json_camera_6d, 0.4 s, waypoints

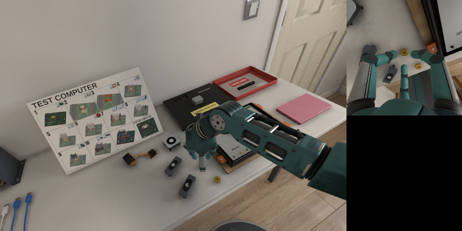R 99 152 579, 13 73 67, 82 30 -49, 35, tips 0 -26 153, 23 13 152, -22 13 152. Base. Camera 559, -13 -73 -67
{"arm": {"position": [0.099, 0.152, 0.579], "rotation": [0.554, -0.614, 0.562, 0.822, 0.295, -0.487], "gripper": 0.035, "thumb": [0.000, -0.026, 0.153], "index": [0.023, 0.013, 0.152], "middle": [-0.022, 0.013, 0.152]}, "base": [0.000, 0.000, 0.000]}

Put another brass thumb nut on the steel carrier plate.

{"arm": {"position": [0.100, 0.163, 0.588], "rotation": [0.555, -0.610, 0.566, 0.822, 0.297, -0.486], "gripper": 0.036, "thumb": [0.000, -0.026, 0.153], "index": [0.024, 0.013, 0.153], "middle": [-0.023, 0.013, 0.153]}, "base": [0.000, 0.000, 0.000]}
